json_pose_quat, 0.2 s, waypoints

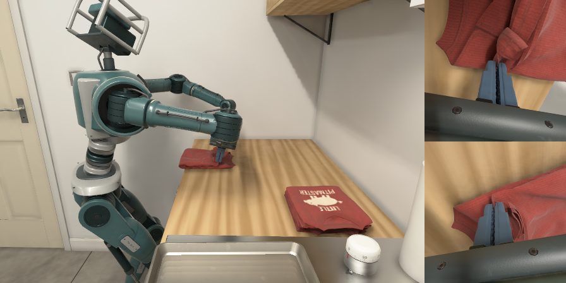R 431 -57 878, -11 26 -96, -89 41 21, 2. L 497 93 876, -20 5 -98, -88 42 21, 2. Base. Camera -3 -1076 1329, 35 88 -32, 93 -37 -1
{"right": {"position": [0.431, -0.057, 0.878], "rotation": [0.022, -0.526, 0.838, 0.141], "gripper": 0.002}, "left": {"position": [0.497, 0.093, 0.876], "rotation": [0.073, 0.533, -0.840, -0.077], "gripper": 0.002}, "base": [0.000, 0.000, 0.000]}

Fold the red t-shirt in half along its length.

{"right": {"position": [0.433, -0.057, 0.877], "gripper": 0.000}, "left": {"position": [0.499, 0.092, 0.875], "gripper": 0.000}}
